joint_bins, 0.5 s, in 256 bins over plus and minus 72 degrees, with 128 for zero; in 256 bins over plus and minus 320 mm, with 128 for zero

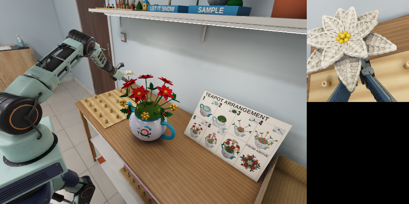R joints -33 63 22 68 -87 40 100, 672 462 153, 72 7 -70, 8 -100 -2, 2. Torso joints 386. Base. Camera 136 -513 666, 54 65 -53, 79 -62 4

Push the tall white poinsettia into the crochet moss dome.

131 121 133 129 134 132 119 0 128 128 128 128
